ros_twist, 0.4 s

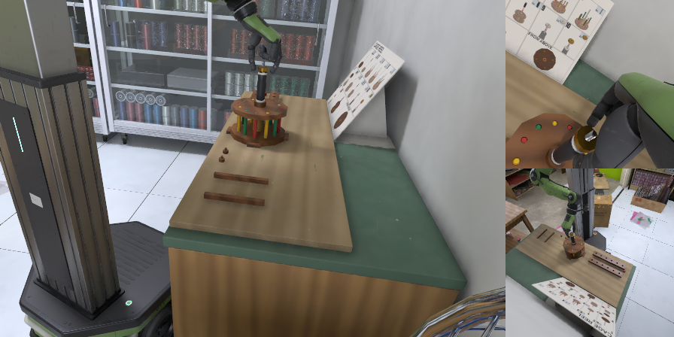R 303 -403 961, 0 4 -100, 29 -95 -4, 25, tips 14 19 125, 15 74 126, 6 44 70, -10 42 62. Base. Camera -583 -832 1169, 79 39 -48, 47 -88 7

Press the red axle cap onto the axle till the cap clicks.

twist: {linear: {x: 0.000, y: -0.001, z: 0.005}, angular: {x: 0.00, y: 0.00, z: 0.00}}
gripper: {position: 0.023}
thumb: {thumb_x: 0.003, thumb_y: 0.003, thumb_z: -0.001}
index: {index_x: 0.000, index_y: 0.000, index_z: 0.000}
middle: {middle_x: 0.000, middle_y: 0.000, middle_z: 0.003}
ring: {ring_x: 0.000, ring_y: 0.001, ring_z: 0.003}
cmd_vel: {linear: {x: 0.000, y: 0.000}, angular: {z: 0.000}}
